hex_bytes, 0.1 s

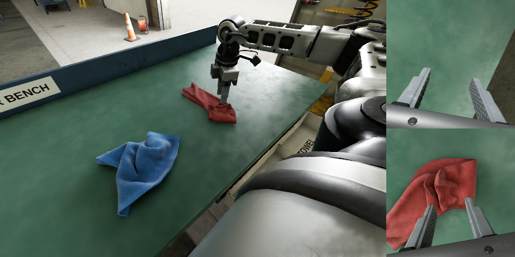R 102 348 501, 0 100 1, 11 1 -99, 43. L -426 226 -24, 0 100 0, 69 0 -72, 59. Base. Head -43 46. Camera 657, 0 72 70, 100 0 0

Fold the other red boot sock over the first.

8018847EC8037FF830947800800800800800800774800800800800800
